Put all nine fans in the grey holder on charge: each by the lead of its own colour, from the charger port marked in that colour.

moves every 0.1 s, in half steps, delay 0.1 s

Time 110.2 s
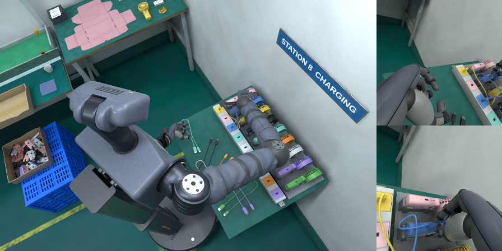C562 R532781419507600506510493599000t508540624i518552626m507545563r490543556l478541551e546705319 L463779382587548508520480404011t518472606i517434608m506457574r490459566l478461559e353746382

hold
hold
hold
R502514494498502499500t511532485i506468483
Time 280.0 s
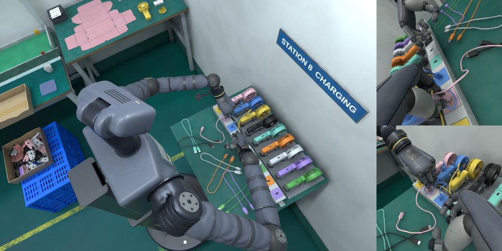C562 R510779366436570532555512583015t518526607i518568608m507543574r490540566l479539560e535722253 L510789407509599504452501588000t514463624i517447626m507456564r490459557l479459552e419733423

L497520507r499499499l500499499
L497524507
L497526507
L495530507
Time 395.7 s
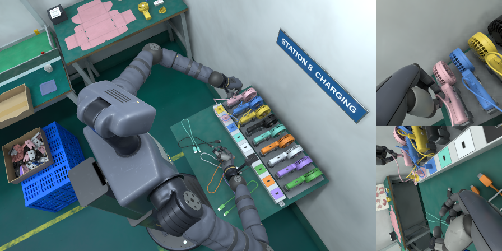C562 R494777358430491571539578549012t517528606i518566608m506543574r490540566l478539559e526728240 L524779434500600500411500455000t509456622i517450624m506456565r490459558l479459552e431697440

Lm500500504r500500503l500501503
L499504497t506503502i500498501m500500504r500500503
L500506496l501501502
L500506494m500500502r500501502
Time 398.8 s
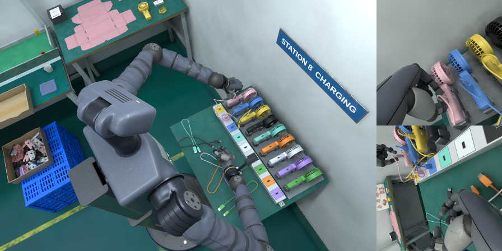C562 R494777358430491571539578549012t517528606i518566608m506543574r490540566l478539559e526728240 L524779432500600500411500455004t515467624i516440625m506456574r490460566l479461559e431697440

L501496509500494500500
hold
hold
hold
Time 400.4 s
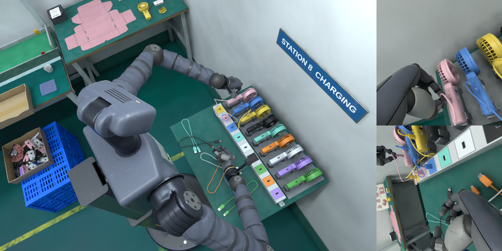C562 R494777358430491571539578549012t517528606i518566608m506543574r490540566l478539559e526728240 L524778434500600500419500442000t516460622i517446624m506456567r490459559l479460553e432698440

L500500500500496500500t500489497i500511496m500500497l500499498
L500504500t502495499i497504499r500499498
L500510500t502502501i498499501m500499499l500499499
Lt502502501m500500501r499499501l500500501
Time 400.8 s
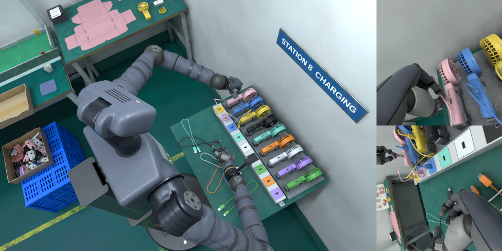C562 R494777358430491571539578549012t517528606i518566608m506543574r490540566l478539559e526728240 L525779434500600500421500439000t513457622i518450624m506456564r490458556l478459551e433699439

Lm500500503r499500503l501501502
Lt502500500l501501503
Lt502500500m500500503r500501503
Lt502501501i499497501m500500503l500500502
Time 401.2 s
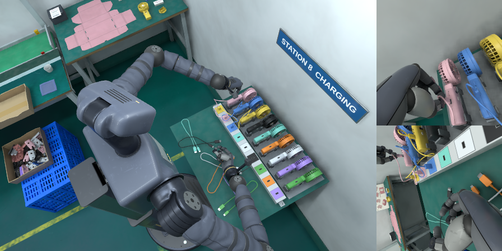C562 R494777358430491571539578549012t517528606i518566608m506543574r490540566l478539559e526728240 L525779434501600500421501439000t513460623i517449624m506456566r490458559l479460554e433699439

L497508497m500501503r500501502l500501502
L496508494r500500502
L497508492m500500502r500500502l501500502
L499508493m500500502r500500502l501500502
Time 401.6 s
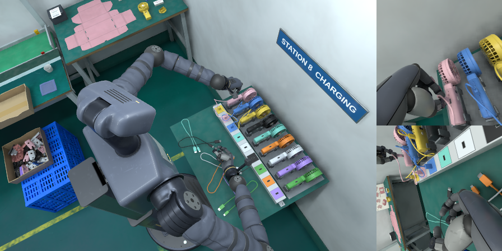C562 R494777358430491571539578549012t517528606i518566608m506543574r490540566l478539559e526728240 L524779433501600500421501439000t514461624i517448624m506457570r490459562l478461556e433699439

L499510493m500500502
Lr500500501
Lm500500501
hold
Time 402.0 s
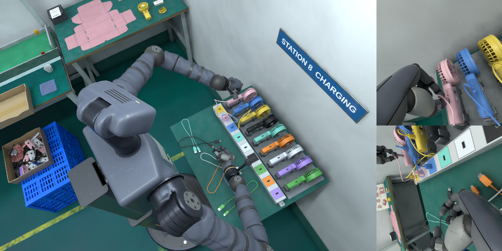C562 R494777358430491571539578549012t517528606i518566608m506543574r490540566l478539559e526728240 L525779433501600500421501439000t514461624i517448625m506457572r490459564l479461558e433699439

hold
L496512498r500501501
L497514497
L495516496
L494518498
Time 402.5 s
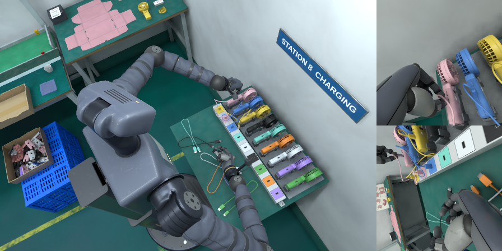C562 R494777358430491571539578549012t517528606i518566608m506543574r490540566l478539559e526728240 L525779432501600500421501439000t514461624i517448625m506457572r490460564l479461558e433700439

hold
hold
hold
L493518497
L491518496
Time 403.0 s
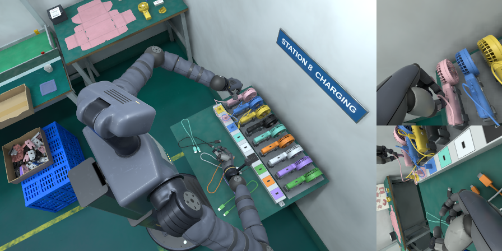C562 R494777358430491571539578549012t517528606i518566608m506543574r490540566l478539559e526728240 L525779432501600501421501439000t514461624i517448624m506457572r490460565l479461558e433700439

L490520498
L490524498
L490526498
L492524499
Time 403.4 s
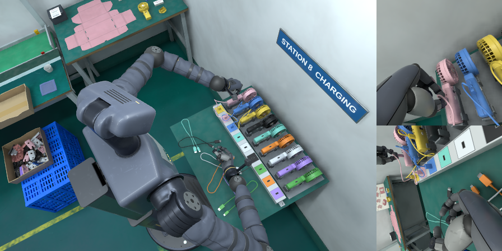C562 R494777357430491571539578549012t517528606i518566608m506543574r490540566l478539559e526728240 L524780432501600501421501439000t514461624i517448624m506457572r490460565l479461558e433700439

Le505500498
hold
hold
hold
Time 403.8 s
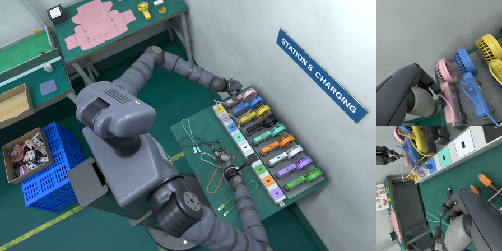C562 R494777357430491571539578549012t517528606i518566608m506543574r490540566l478539559e526728240 L524780431502600501421502439000t515461624i517448624m506457572r490460565l479461558e433700439

L495510502
L499498502
L501496503
hold
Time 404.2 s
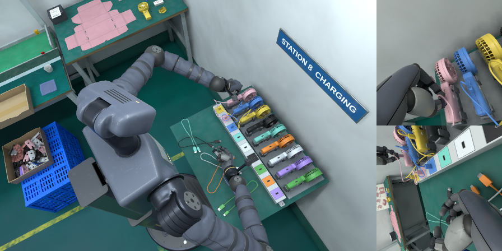C562 R494777358430491571539578549012t517528606i518566608m506543574r490540566l478539559e526728240 L524780432500600500421500439000t515461624i517447625m506457572r490460565l479461558e433699439

hold
hold
Lt501501500i500499501l500500501
Lt500505500i499494501m500500501r500500501
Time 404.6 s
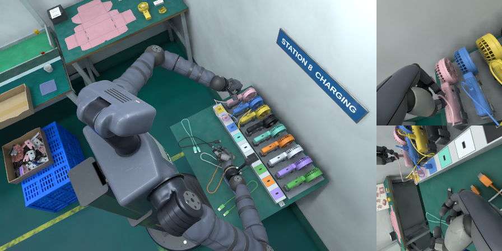C562 R494777358430491571539578549012t517528606i518566608m506543574r490540566l478539559e526728240 L524779432500600500421500439000t515461624i516447625m506457572r490460565l479461558e433699439

Lt500509500i499490500m500500502l500500501
Lt500510500i499490500r500500501l500500501
Li499493500
hold
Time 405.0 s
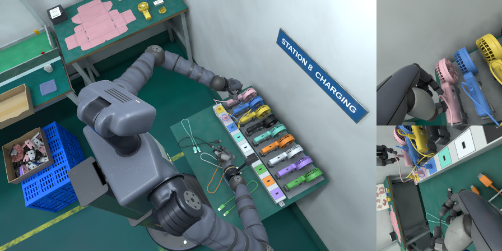C562 R494777358430491571539578549012t517528606i518566608m506543574r490540566l478539559e526728240 L524779432500600500421500439007t515469624i516438625m507457574r490460566l478461559e433699439

hold
hold
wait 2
L498498504
L499496513
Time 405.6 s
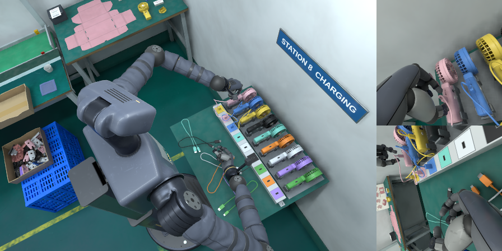C562 R494777358430491571539578549012t517528606i518566608m506543574r490540566l478539559e526728240 L524779432500600500421500439012t515472624i515435626m507457574r490460566l478461559e433699439

L500488515
L498478510
L497466503
L497456501
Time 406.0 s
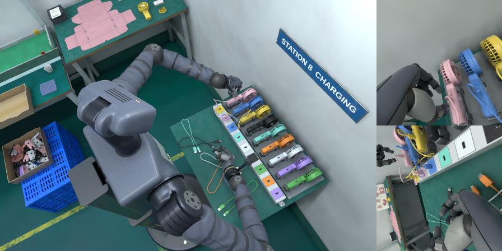C562 R494777358430491571539578549012t517528606i518566608m506543574r490540566l478539559e526728240 L524776434500600500421500439012t515472624i515435626m507457574r490460566l478461559e432697440

L496454500
L496458500
L497470501
L500486500
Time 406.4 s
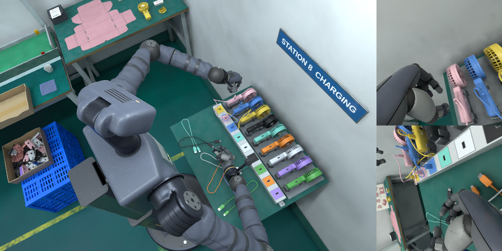C562 R494777358430491571539578549012t517528606i518566608m506543574r490540566l478539559e526728240 L523766434500600500421500439012t515472624i515435626m507457574r490460566l478461559e430693442

hold
hold
hold
R508496486501494487500t500502499i500498499 L490502492500502500500t500497500i500504499e497492503
R515494469503486473500t500504498i500496498m500500498r500500498l500500499 L480502485500506500500t501491498i502509497m500500498r500500498l501500499
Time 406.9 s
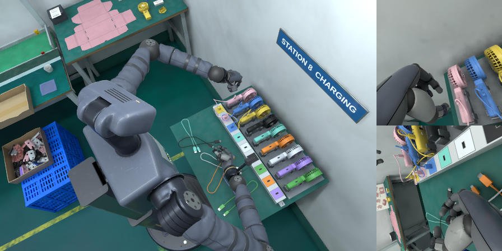C562 R494777358430491571539578549012t517528606i518566608m506543574r490540566l478539559e526728240 L523765434500600500421500439012t515472624i515435626m507457574r490460566l478461559e429692442

R517492466503482467500t500501500i500499500m501500500r499500500l501500500 L475502481499508497500t500499500i500501500m499500500r500500501l501500500
R515492469503482467500m500500501r500500501 L472502478499510497500i500497501m500500501r500500501
R513492475503482467500r500500501l500500501 L466504473499512497500i499495501l500500501
R512494477503482467500 L462504471497514497500
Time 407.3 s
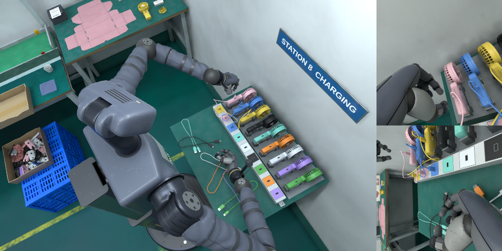C562 R497776351422506562550566556009t517530606i518564607m507543574r490540566l479539559e530721237 L518766430501600500417501444007t515469624i516438625m506457574r490460566l479461559e425692443

R512494477505482467500 L459504470495518496500
R511494479505482467500 L457504467496520494500
R511494479503482467500 L457504467498520495500
R510494480503482467500 L459504468498522495500e459494505
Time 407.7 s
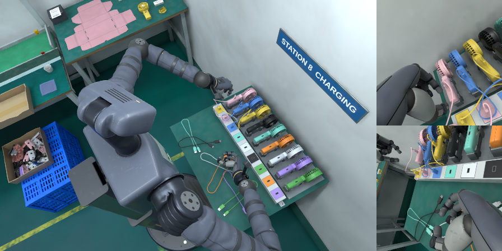C562 R500776345418525551556551565009t517529606i518564608m506543574r490540566l478539560e533714234 L510767423505600497411503455009t515470624i515436625m507457575r490460566l479461560e415692445

R510494480503482467500 L461504469495522496500e462492503
R508494480503482467500 L462504471495522496500e462496502
R510494480505482467500 L464504472496522494500e465496501
R510494482505482467500 L464504472496522494500
